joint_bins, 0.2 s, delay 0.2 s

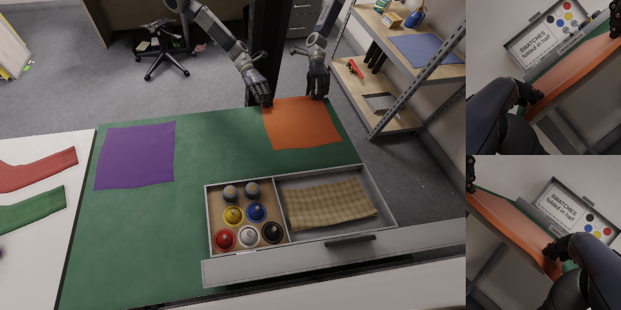R joints -46 -46 -10 97 -117 -42 128, 256 -91 -18, 56 17 -81, 78 23 59, 96, tips 15 -12 123, 21 100 126, 4 101 126, -12 107 121, -28 104 102. L joints -27 -51 -10 97 39 35 -35, 247 113 -19, 57 -14 -81, -79 18 -59, 96, tips 15 13 123, 21 -101 126, 4 -103 126, -13 -107 122, -28 -104 102. Torso joints 596. Base. Camera 904 -305 638, -53 7 -84, 14 99 -1

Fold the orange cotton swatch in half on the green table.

129 127 130 133 131 133 123 247 128 128 128 127 129 128 127 133 128 128 128 128 128 128 128 130 128 130 133 129 122 126 255 128 128 128 128 125 128 128 125 128 128 128 128 128 128 128 128 128 128 128
